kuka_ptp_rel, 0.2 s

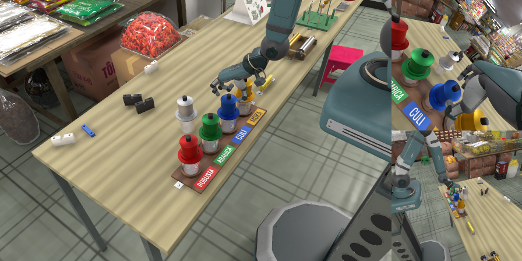R joints -17 33 142 -33 0, 443 134 147, 3 1 -100, 96 29 3, 39, tips 15 9 115, 15 85 116, 6 43 74. Torso joints 771. Base. Camera -6 754 775, 49 -50 -71, -74 -67 -5

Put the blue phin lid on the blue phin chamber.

PTP_REL {A1 -0.01, A2 -0.42, A3 0.13, A4 0.28, A5 0.01}
SET_middle({middle_x 0.0, middle_y -0.2, middle_z 1.1})
